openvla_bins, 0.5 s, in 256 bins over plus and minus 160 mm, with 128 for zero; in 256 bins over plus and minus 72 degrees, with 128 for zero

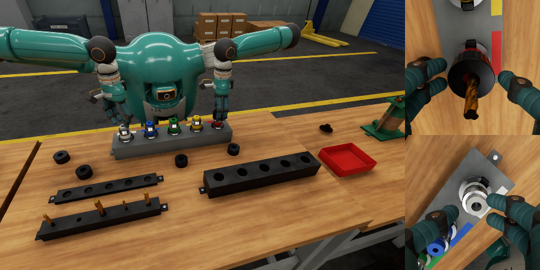R -280 -48 685, -3 77 63, -84 -36 40, 28, tips 0 -23 146, 12 22 147, -12 22 147. L 65 -90 782, -3 78 62, -13 -62 77, 53, tips 0 36 145, 12 -34 146, -12 -35 147. Base. Camera 549, 3 -78 -63

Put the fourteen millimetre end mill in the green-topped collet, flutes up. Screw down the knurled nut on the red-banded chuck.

131 147 93 128 128 128 58 128 128 128 128 128 128 128 128 128 127 128 128 131 50 66 108 128 128 128 128 128 128 128 128 128 128 128 128
